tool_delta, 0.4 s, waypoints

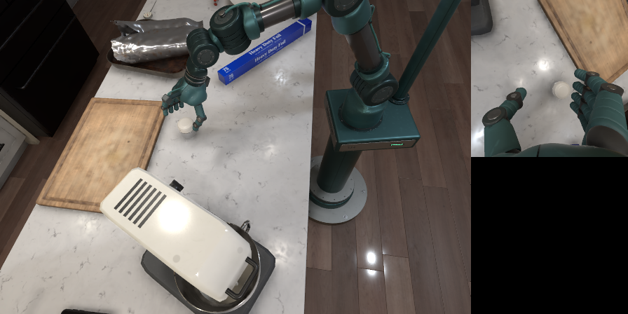R -236 697 580, -41 90 -13, -72 -23 66, 80, tips 0 -51 144, 35 48 147, 12 48 147, -12 48 147, -35 48 147. Camera 1790, -9 85 51, 99 10 0

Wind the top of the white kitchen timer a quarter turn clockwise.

R441550543508478500499t500500500i500500500m500501500r500501500l500501500
